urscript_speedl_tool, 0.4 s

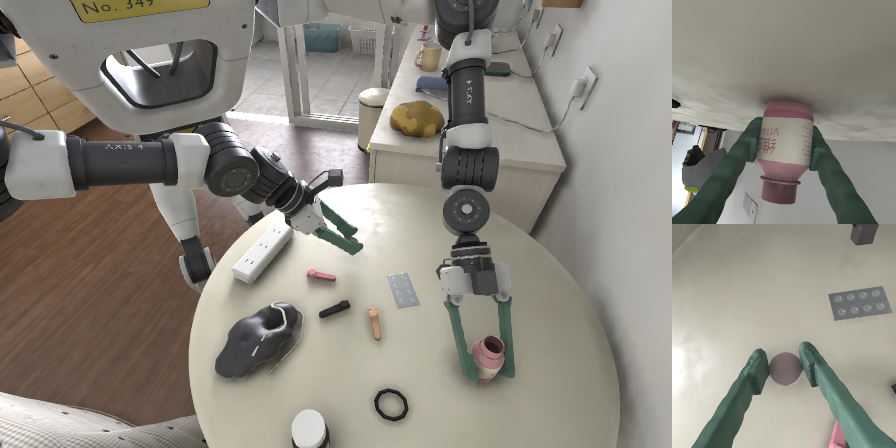R 20 521 497, 63 77 12, 19 0 -98, 34. L 227 538 228, 7 59 -80, 100 0 8, 40. Camera 570, -2 69 72, 100 2 0

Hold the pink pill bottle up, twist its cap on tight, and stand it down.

speedl(in_tool([0.072, -0.027, -0.118, 0.00, 0.00, 0.00]), a=5) # right
rq_move(205) # right
speedl(in_tool([0.000, 0.000, 0.000, 0.00, 0.00, 0.00]), a=5) # left
rq_move(192) # left
